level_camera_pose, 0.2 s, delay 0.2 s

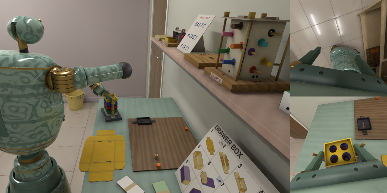R -214 541 1230, 66 70 27, 38 0 -92, 96. L -626 757 1297, 0 100 0, 92 0 -38, 110. Base. Camera 1482, 2 40 92, 100 -4 0
R447635558566570527538500408096 L344689574500600500592500462110 B500500500

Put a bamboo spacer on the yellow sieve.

R441628555565570527538501408096
